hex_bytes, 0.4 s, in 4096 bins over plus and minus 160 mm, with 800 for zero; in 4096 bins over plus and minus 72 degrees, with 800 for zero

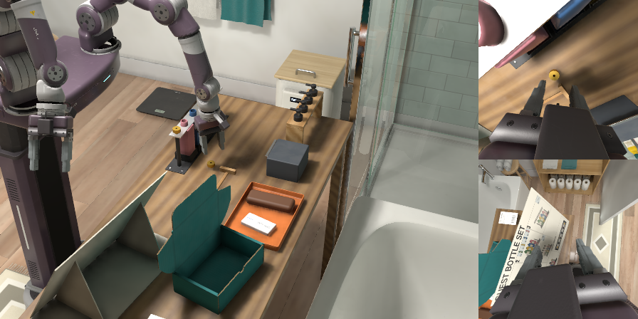R -464 954 1236, -5 84 -55, -100 0 9, 69. L -92 1246 1713, 5 100 -1, 92 -4 39, 49. Base. Camera 2145, 0 60 80, 100 0 0

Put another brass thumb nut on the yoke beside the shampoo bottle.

8008008008008008004417DF7B489A8298216B27B5800800800
